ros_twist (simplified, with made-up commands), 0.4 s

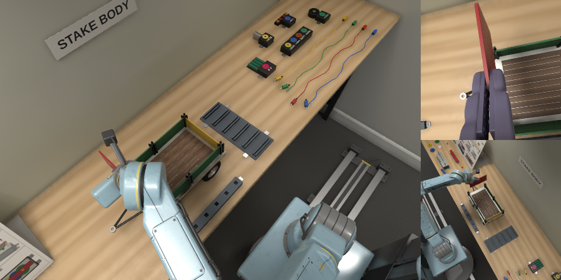R 511 276 1120, 72 -1 -69, -1 -100 0, 2. Base. Camera 147 341 1740, 36 -37 -86, -74 -67 -2

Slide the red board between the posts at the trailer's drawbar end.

twist: {linear: {x: 0.000, y: 0.000, z: 0.000}, angular: {x: 0.00, y: 0.00, z: 0.00}}
gripper: {position: 0.000}
cmd_vel: {linear: {x: 0.000, y: 0.066}, angular: {z: 0.000}}
